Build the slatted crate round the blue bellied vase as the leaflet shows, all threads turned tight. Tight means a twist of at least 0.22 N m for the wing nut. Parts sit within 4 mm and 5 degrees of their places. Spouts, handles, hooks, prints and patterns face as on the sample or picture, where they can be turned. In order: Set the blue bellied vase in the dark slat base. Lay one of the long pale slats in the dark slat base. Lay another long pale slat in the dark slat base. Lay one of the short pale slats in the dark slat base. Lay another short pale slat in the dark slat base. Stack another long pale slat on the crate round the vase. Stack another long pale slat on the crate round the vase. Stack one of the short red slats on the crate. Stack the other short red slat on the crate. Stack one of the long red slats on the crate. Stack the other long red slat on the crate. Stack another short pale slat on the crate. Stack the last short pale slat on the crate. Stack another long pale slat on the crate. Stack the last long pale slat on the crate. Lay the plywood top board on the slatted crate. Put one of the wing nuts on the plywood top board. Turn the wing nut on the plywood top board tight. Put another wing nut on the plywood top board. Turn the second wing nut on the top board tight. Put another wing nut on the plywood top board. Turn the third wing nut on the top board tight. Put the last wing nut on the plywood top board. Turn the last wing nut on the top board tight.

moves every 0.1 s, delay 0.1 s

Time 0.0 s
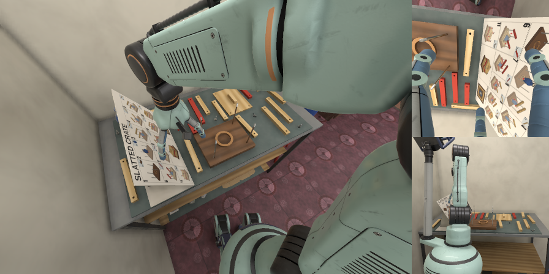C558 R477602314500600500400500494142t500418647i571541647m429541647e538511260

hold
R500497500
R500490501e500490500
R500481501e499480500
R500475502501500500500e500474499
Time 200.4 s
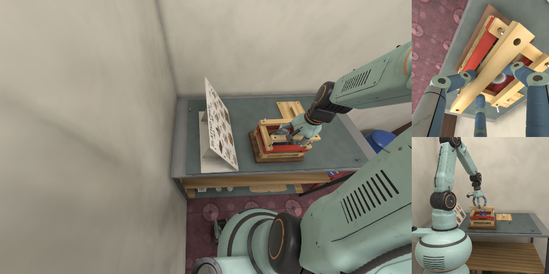C558 R592633331509599512492488599052t500484647i537523647m463522647e560510267

R501508499500500499500
R500509500
R499508500
R500505500m501498500
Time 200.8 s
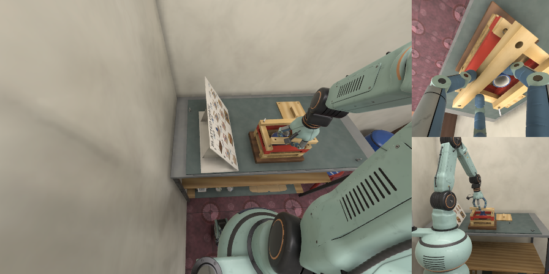C558 R592636331511599512492488599051t500485647i537523647m462520647e560510269

Rm502498500
hold
hold
R499495500
R499490500
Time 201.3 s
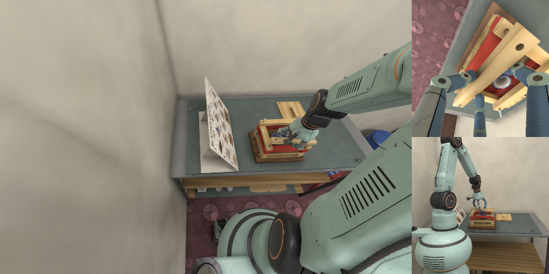C558 R592637331511599513492488599051t500485647i537523647m463520648e561510269

R499487501
R499488502
R497493506
R494497509
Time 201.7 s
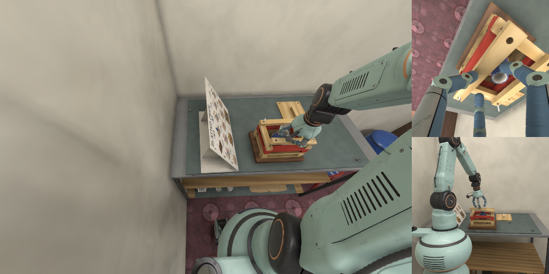C558 R592632331511599513492488599047t500488646i537520647m464518647e559509266

R493498510
R494498509
R496499506
hold
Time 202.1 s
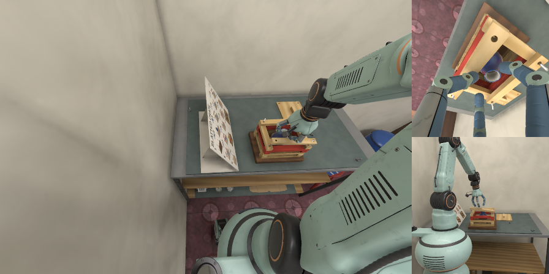C558 R589631335511599512491488599046t500488646i537520647m464518647e559510267

hold
hold
Rt500495500i507505501m494506501
hold
Rt500495500i507505500m494506500
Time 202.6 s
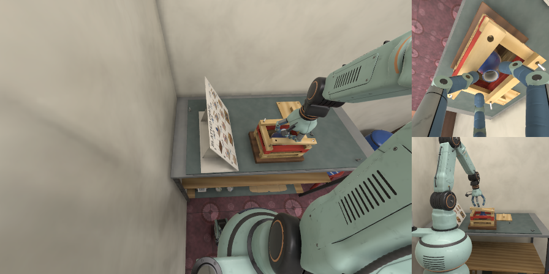C558 R589631336511599513492488599048t500488646i538520647m464519648e559510268

Rt500494501i507505500m493505500
Rt500493501i507504500m493504500
Ri507504500m493504500
Ri505503499m494503499
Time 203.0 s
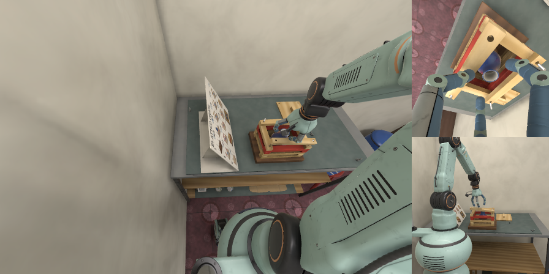C558 R589631336511599513492488599067t500480646i547527648m455526648e559510268

Ri504503499m495503499
Ri503502499m495503499
hold
hold
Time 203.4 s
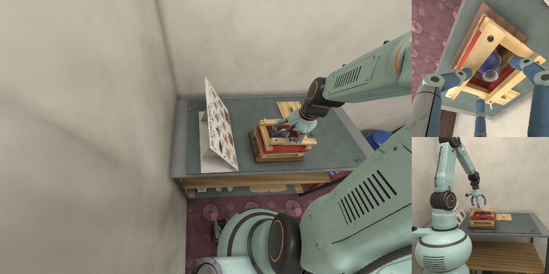C558 R589631336511599513492488599078t500477647i552530647m449530647e559510268

hold
R505502495498500506500
R511504491496500512500
R514505490495499516500
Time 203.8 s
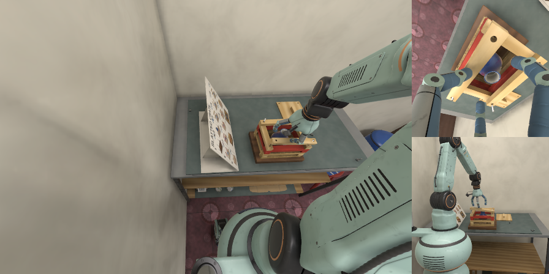C558 R590631334505599511492490599081t500477647i553531647m447531647e560510268

R514506490495499516500
R509509493497500511500
R503511496
R500512499
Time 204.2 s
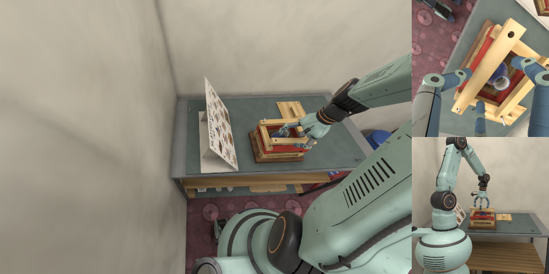C558 R594635330486599505493494600081t500477647i553531647m447531647e567513273

R499510500
R499506501500500500500
hold
hold
